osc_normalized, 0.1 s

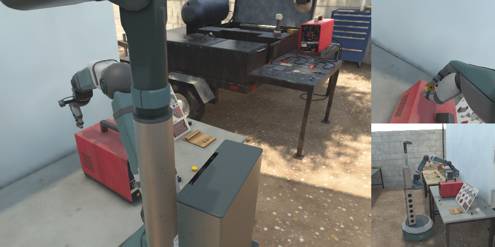R 640 -249 286, 0 0 -100, 91 -42 0, 9, tips 16 31 124, 15 65 125, 6 45 63. Base. Camera -266 443 816, 45 -77 -46, -87 -49 -2

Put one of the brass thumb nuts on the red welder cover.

[0.025, -0.111, 0.004, -0.001, -0.001, -0.041, 1.00, 0.000, 0.000, 0.000, 0.000, 0.000, 0.000, 0.000, 0.000, 0.000, 0.000, 0.000, 0.000]
